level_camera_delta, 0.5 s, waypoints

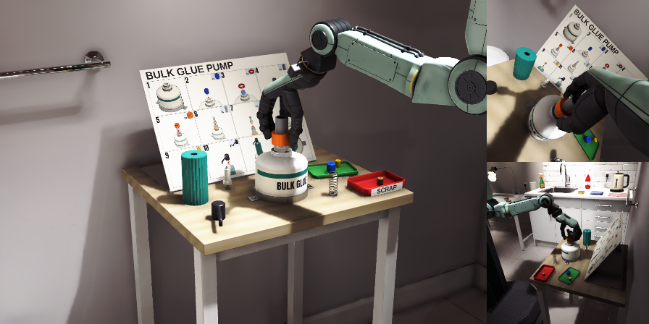R 82 462 1466, 0 100 -1, -66 1 75, 49, tips 19 22 149, 30 90 150, 8 90 149, -14 48 79. Camera 607, 0 34 94, 100 1 0

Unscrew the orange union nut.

R499499500501566500499t500500500i501499500m500500500r500500501
